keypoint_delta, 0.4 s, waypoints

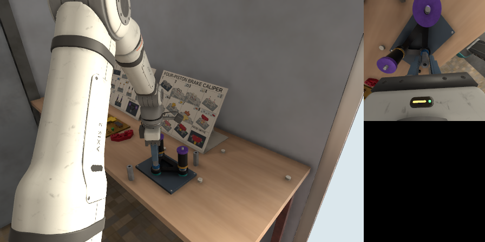R -99 481 653, 0 100 0, 5 0 -100, 26. Base. Camera 571, -1 47 88, 100 1 0

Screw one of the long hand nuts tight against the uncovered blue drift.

R500499499483501483517501519 B500500500
